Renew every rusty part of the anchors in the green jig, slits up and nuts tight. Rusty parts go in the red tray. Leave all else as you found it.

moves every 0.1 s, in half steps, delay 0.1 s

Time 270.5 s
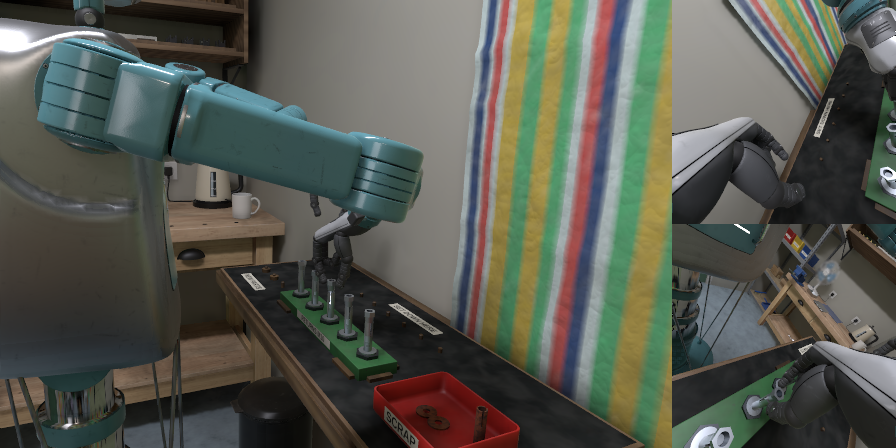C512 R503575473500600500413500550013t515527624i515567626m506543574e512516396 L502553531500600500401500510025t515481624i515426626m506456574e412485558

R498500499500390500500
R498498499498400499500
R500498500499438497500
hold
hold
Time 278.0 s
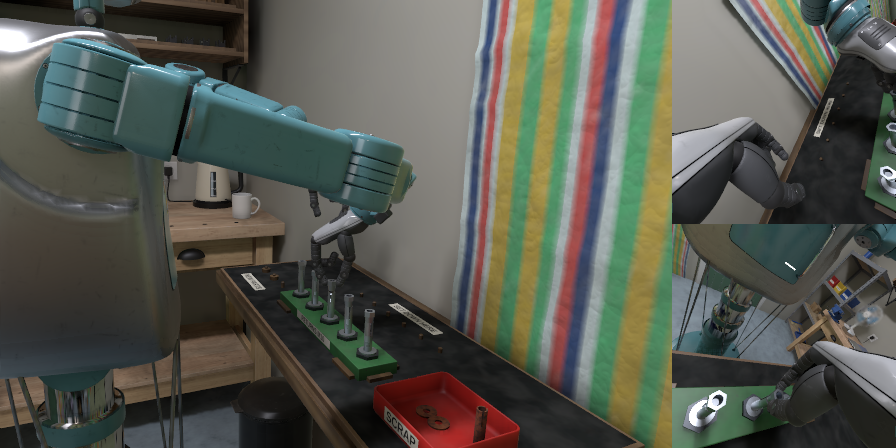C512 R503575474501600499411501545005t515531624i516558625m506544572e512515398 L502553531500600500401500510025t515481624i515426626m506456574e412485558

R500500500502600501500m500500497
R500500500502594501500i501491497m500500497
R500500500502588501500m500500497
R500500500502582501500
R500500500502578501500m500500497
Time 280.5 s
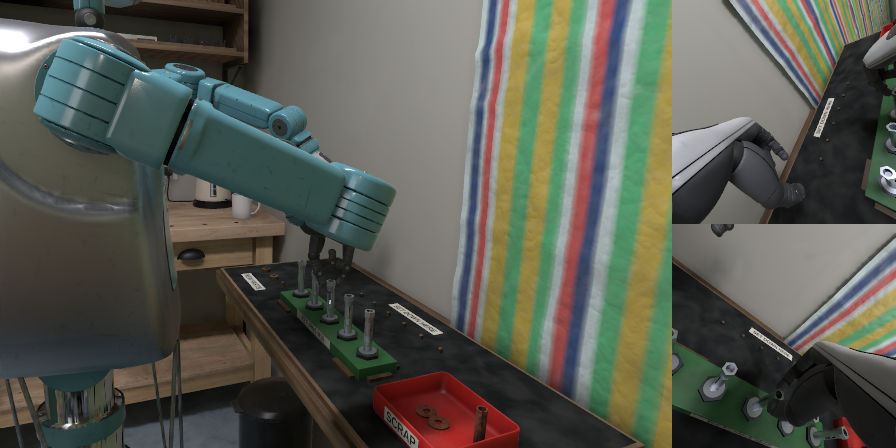C512 R503575474499600500596501529008t515529624i516561625m506544563e507526401 L502553531500600500401500510025t515481624i515426626m506456574e412485558

R498500499500388500500t500499500i499504500m500500501e533460414
R498500499501390503500m500500502
R500500500501392503500m500498504
R500500500502402501500i500501500m500499507e516442470
R500498500502414501500i500501500
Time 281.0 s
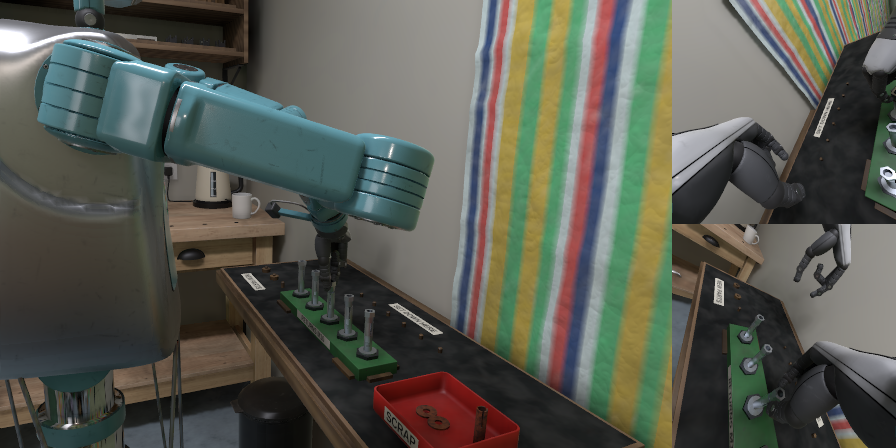C512 R503575473500600499528501596011t515528624i515565626m506543566e515516382 L502553531500600500401500510025t515481624i515426626m506456574e412485558

R502498501500424500500
R502500501500428500500m500500502
R502498501500428500500m500500502
R501498503499426502500m500500502e491536525
R497500503499414502500m500500502e484558541
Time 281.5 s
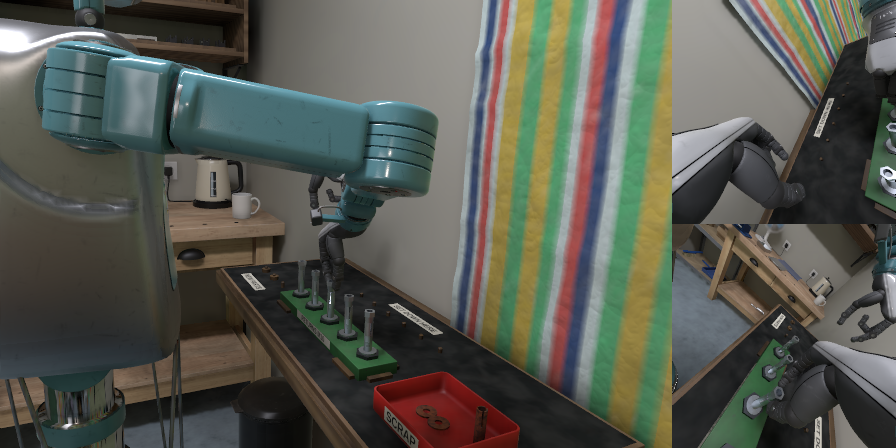C512 R503575474501600499460501592012t515528624i515566626m507543572e516508383 L502553531500600500401500510025t515481624i515426626m506456574e412485558

R496502498500400500500m500501502
R498500499500392500500
R497498501500390500500
R497500501500390500500
R498500499498394499500
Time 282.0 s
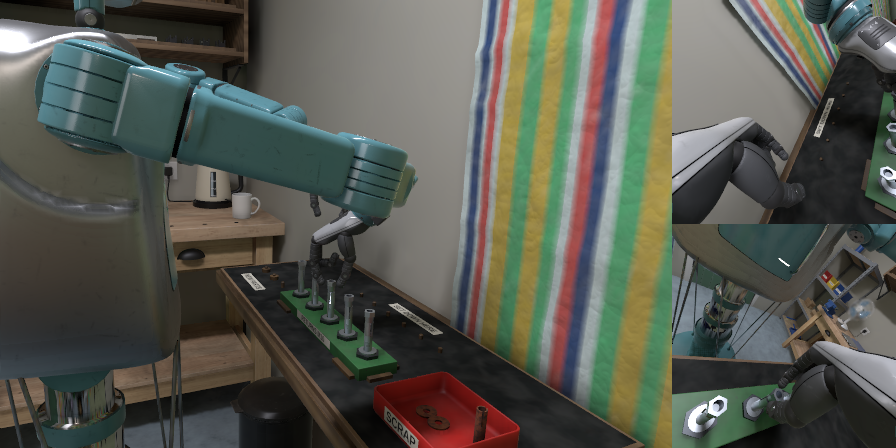C512 R502575474500600501401499513012t515528624i515566626m507544574e508516408 L502553531500600500401500510025t515481624i515426626m506456574e412485558

R501498498499430497500e465480576
R501498498499472497500
R503500499499494497500
hold
hold
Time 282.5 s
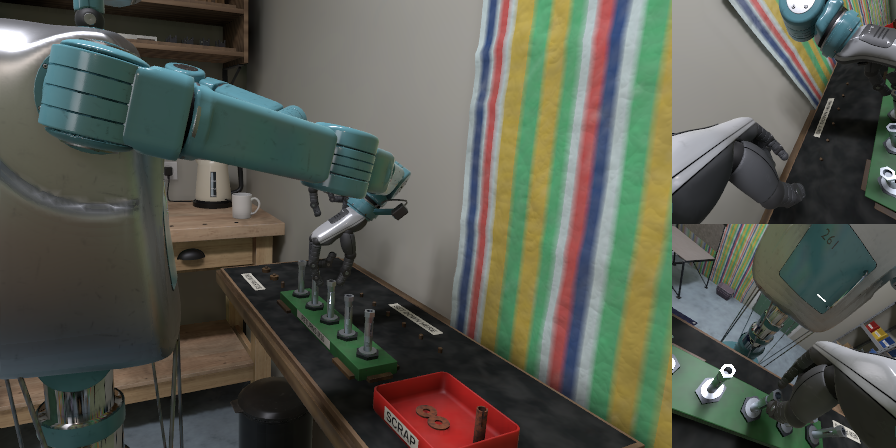C512 R502575473500600500402500482012t515528624i515566626m507544574e503514417 L502553531500600500401500510025t515481624i515426626m506456574e412485558

R500500500
hold
Rt500504500i500494500
hold
Rt500504500i500494500
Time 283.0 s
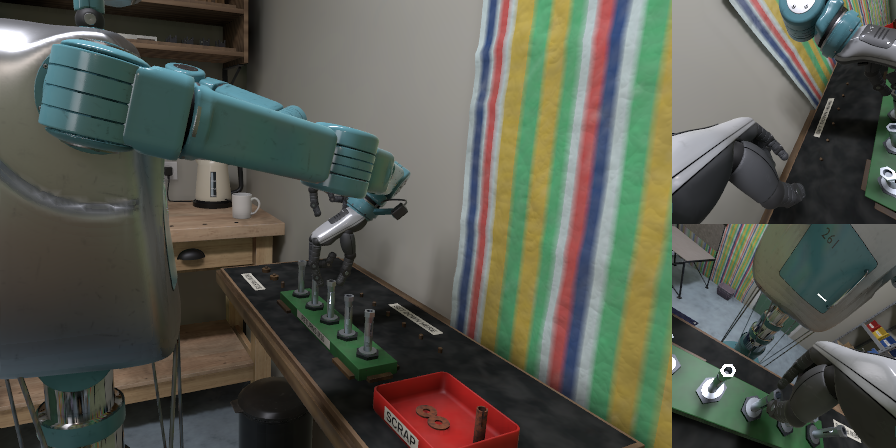C512 R502575473500600500402500482009t515529624i515564626m507544574e503514417 L502553531500600500401500510025t515481624i515426626m506456574e412485558

R500500500500502500500t500504500i501494500
R500500500500506500500t500501500i501494500
R500500500500510500500t501502499i501496498
R502502501500532500500t501507498i501493497m500500498
R502502501500568500500t501512496i501491496m500500497
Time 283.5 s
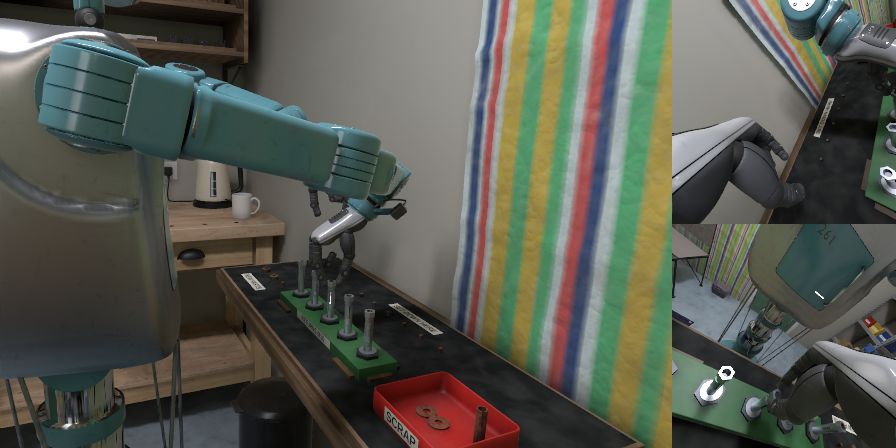C512 R502575474500600500400500494005t515531624i516558625m507544574e505514414 L502553531500600500401500510025t515481624i515426626m506456574e412485558

R503502499500598500500t501511497m500500497e545512395
R503500499502608501500m500500497
R500500500502608501500m500500497
R500500500502602501500t502510497m500500497e521488411
R500500500502596501500
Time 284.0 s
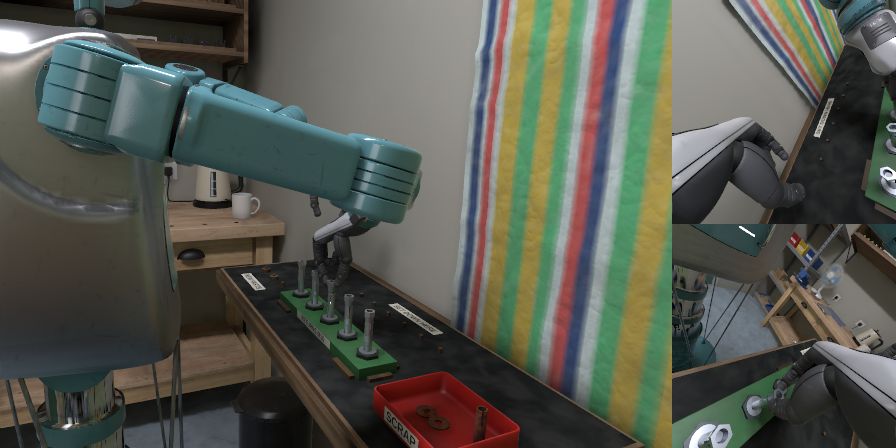C512 R503575474501600499428501570004t514532624i516558625m507544570e513516393 L502553531500600500401500510025t515481624i515426626m506456574e412485558

R502502501501588498500m500500497
R500500500500582500500e507486466
R501500498502580501500
R500502500502580501500m500500497
R500500500502582501500
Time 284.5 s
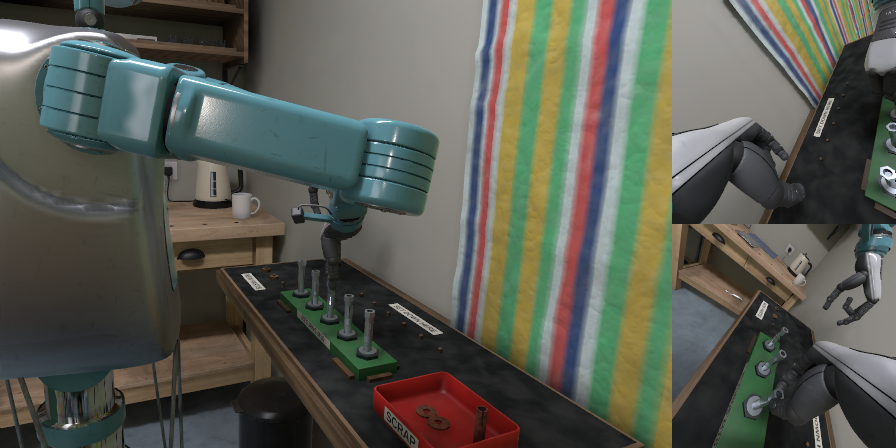C512 R503575473500600499498501600004t514532624i516558625m507544566e516512380 L502553531500600500401500510025t515481624i515426626m506456574e412485558

R500500500502590501500
R502500501500602500500t503510498m500501498
R504500502500608500500
R502500501501610498500e473540578
R500500500501612498500
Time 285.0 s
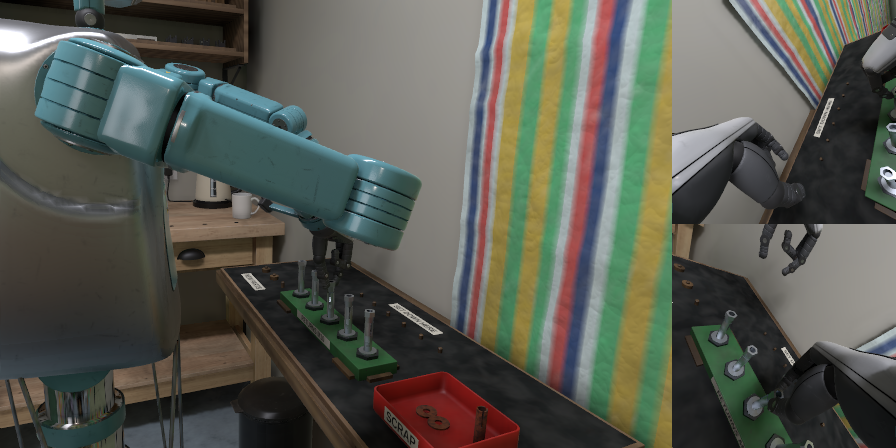C512 R503575473499600500576501565004t515532624i516558625m507545563e512522387 L502553531500600500401500510025t515481624i515426626m506456574e412485558

R500500500500612500500
R498500499498582499500e464522569
R498500499498538499500
R501500498498510499500
hold
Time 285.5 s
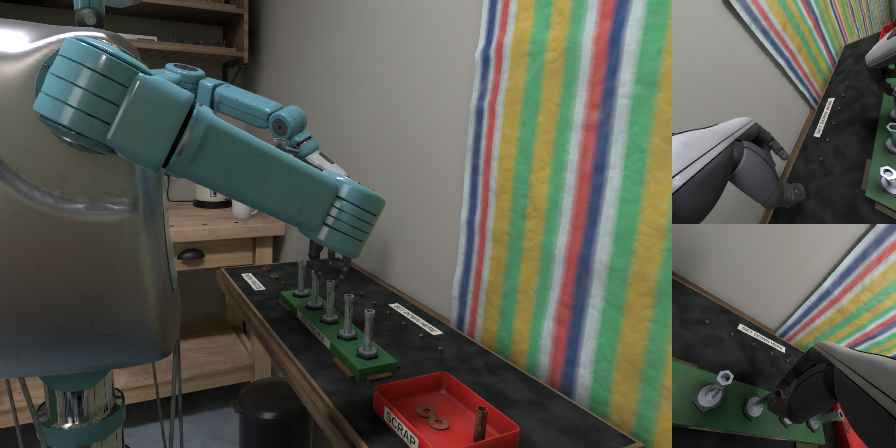C512 R503575473499600501600501503004t516532624i516558625m507545563e504529404 L502553531500600500401500510025t515481624i515426626m506456574e412485558

R500500500
Rt501509497i501492497
Rt501504499i501496499
Rt500499500i500501500
R500500500500496500500
R500500500500490500500t500498500i499501500
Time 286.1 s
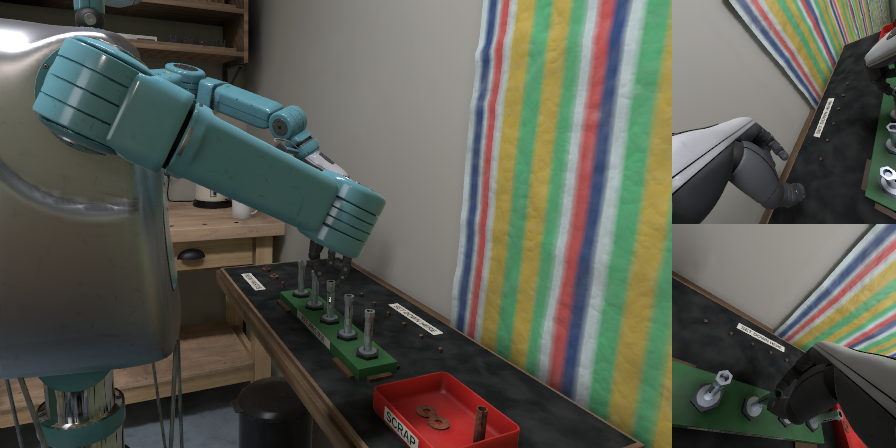C512 R503575473500600500600500504007t515531624i516560625m507545563e504529404 L502553531500600500401500510025t515481624i515426626m506456574e412485558

R500502500500460500500t500498500i499502500
R502502501500422500500t500496500i499504500
R502500501500400500500i500505500m500499505e539464419
R500498500500392500500t500498500m500499504
R497498501499392502500m499499508
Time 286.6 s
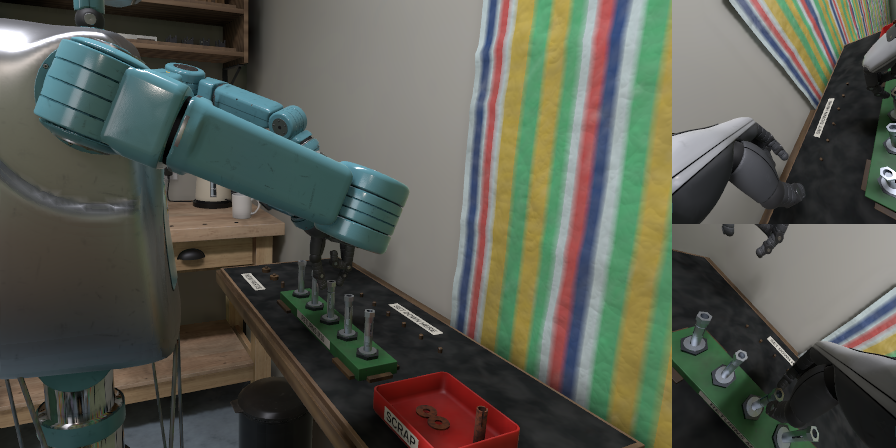C512 R503575474500600499581500558012t515527624i515564625m507544565e510525393 L502553531500600500401500510025t515481624i515426626m506456574e412485558

R499500502499392502500m499500504e523456436
R500500500500400500500m500501504
R500498500502412501500m500500502e516442483
R500498500501418503500m500500502
R504498502499422502500m500500502
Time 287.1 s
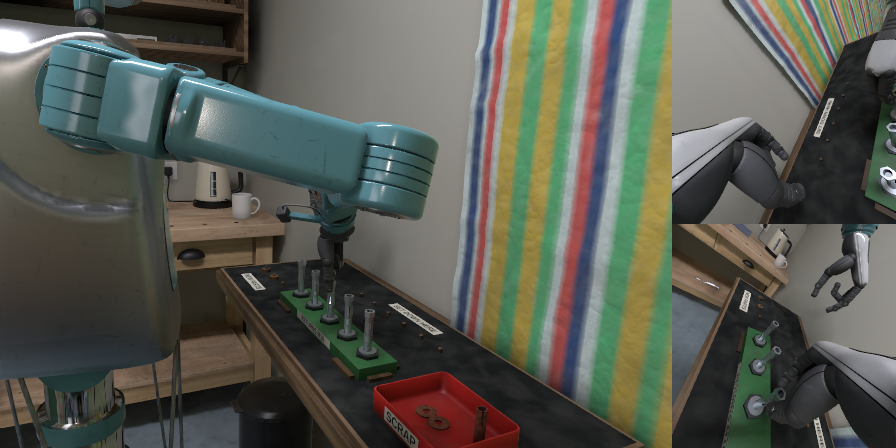C512 R502575473501600499505501600013t515527624i516566626m506544571e516513380 L502553531500600500401500510025t515481624i515426626m506456574e412485558

R503498503500426500500m500500502
R500500500500424500500m500500502
R498500499499414502500
R497500501501406503500
R497498501502398501500
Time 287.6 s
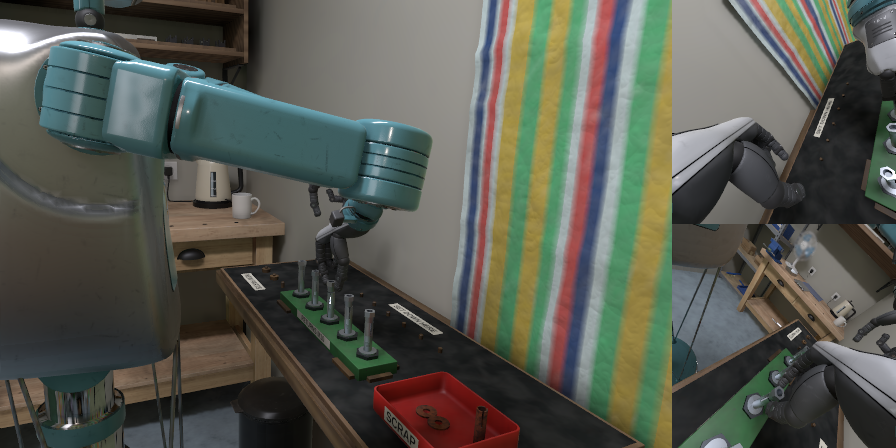C512 R503575473500600499437501577013t515527624i516566626m506544574e515512387 L502553531500600500401500510025t515481624i515426626m506456574e412485558

R497500501500394500500
R497500501500392500500
R498500499498396499500
R498498499499432497500
R500498500499472497500
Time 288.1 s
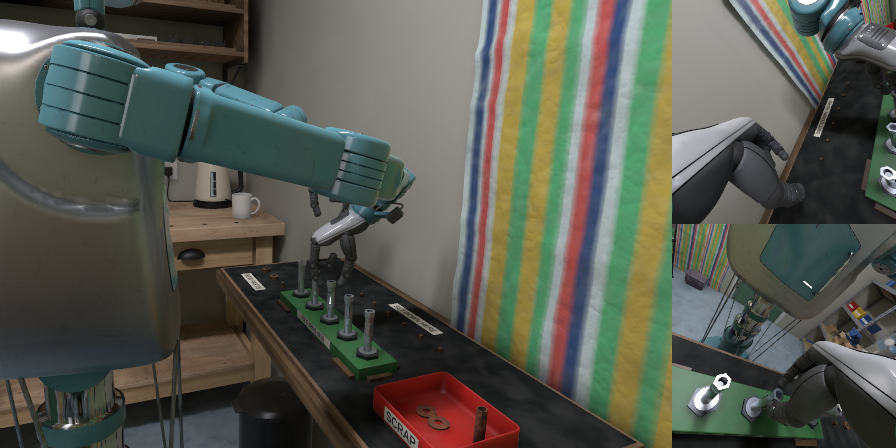C512 R502575474499600500400499493013t515527624i516566626m506544574e505515414 L502553531500600500401500510025t515481624i515426626m506456574e412485558

hold
hold
hold
hold
R501500498500502500500t500505500i500495500
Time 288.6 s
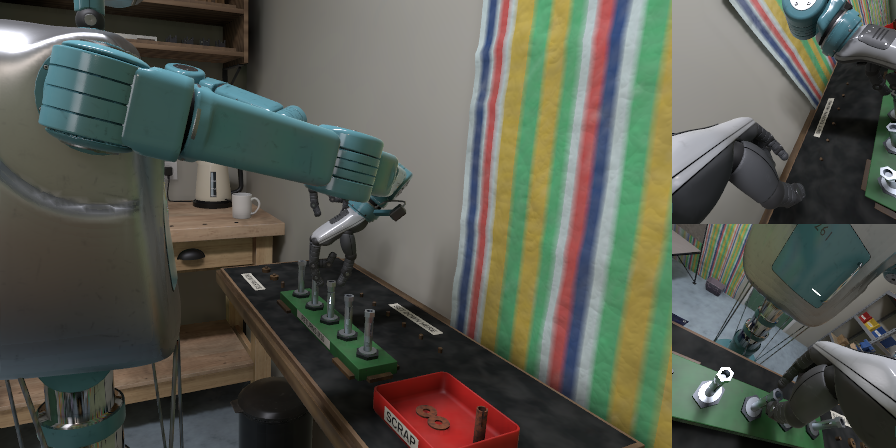C512 R502575474500600500400500490013t515527624i516566626m506544574e505514415 L502553531500600500401500510025t515481624i515426626m506456574e412485558

R501500498500504500500
R500502500500506500500t500505500i500494500
R499502502500506500500t500505500i501494500
R500500500500508500500i501494500e506494492
R500500500500518500500t500502499i500497499
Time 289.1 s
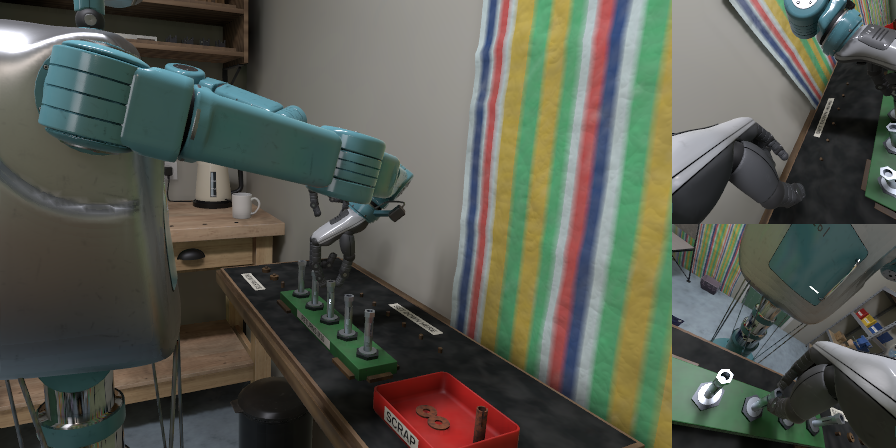C512 R502575474500600500400500494005t515532625i516560626m506544574e505515414 L502553531500600500401500510025t515481624i515426626m506456574e412485558

R500502500501552498500t501506498i501493497m500500498
R502502501501586498500t501511496i501490496m500500497
R503500499502602501500e536504396
R502500501502604501500t502512497m500500497
R500500500502600501500i502490497m500500497
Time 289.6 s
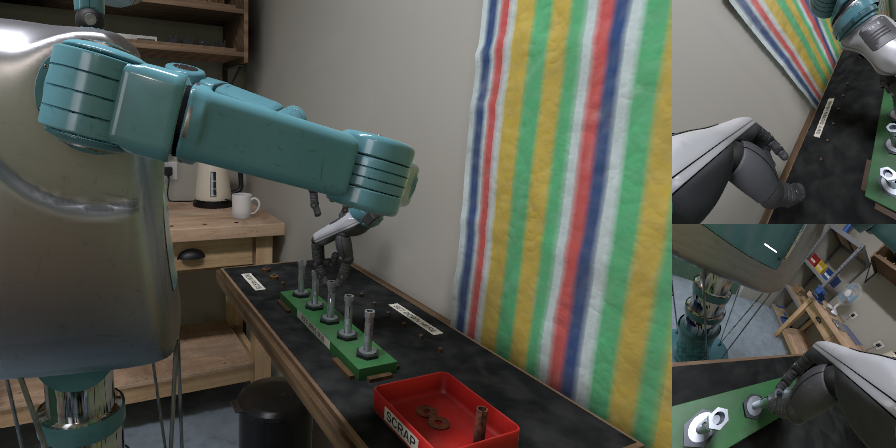C512 R503575474501600499416501555004t515532624i516558625m506544571e512515398 L502553531500600500401500510025t515481624i515426626m506456574e412485558

R502500501502594501500t502511497m500500497e517474433
R503500499502586501500m500500497
R501500498502578501500e507480466
R498500499501574503500m500500497
R498500499501578503500
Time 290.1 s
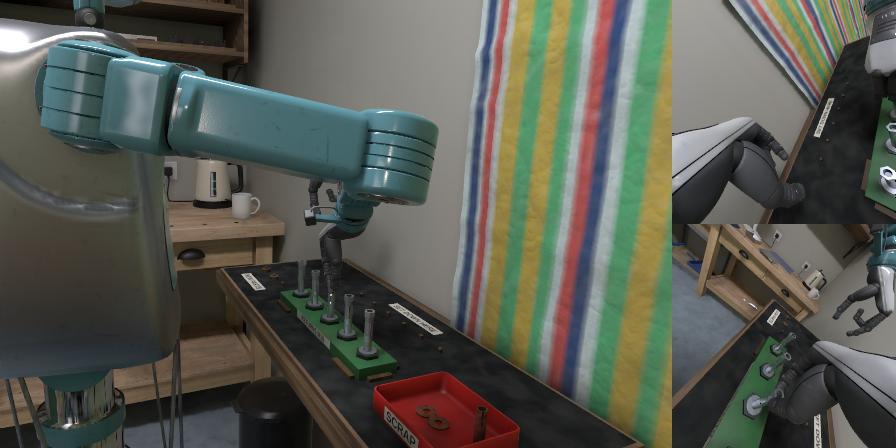C512 R503575474500600499487501599004t515533624i516559626m507544567e516510381 L502553531500600500401500510025t515481624i515426626m506456574e412485558

R500500500500584500500m500500497
R502500501501588498500
R502500501503596499500
R504500502502604501500m500501498
R502500501500608500500e476540573
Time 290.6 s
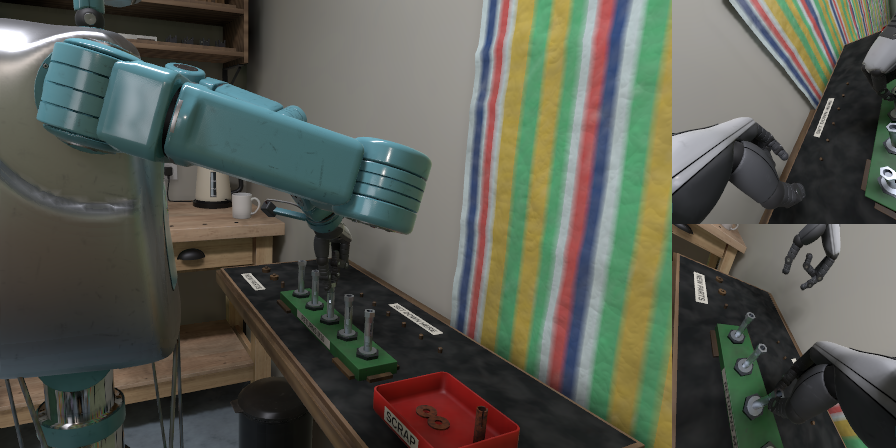C512 R503575473499600500565501576004t515533624i516559626m507544563e513520386 L502553531500600500401500510025t515481624i515426626m506456574e412485558

R500500500498608499500
R500500500498608499500
R498500499498596499500e462530579
R498500499498556499500
hold
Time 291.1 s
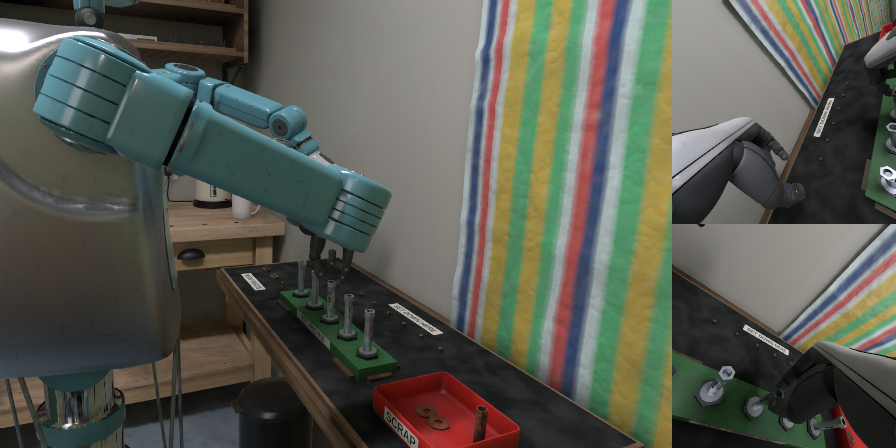C512 R503575474499600500600501504004t515533624i516559626m507545562e505528404 L502553531500600500401500510025t515481624i515426626m506456574e412485558

Rt503510497
hold
Rt503509498i501491497
R500500500t500504499i500496499
Rt499500500i500501500
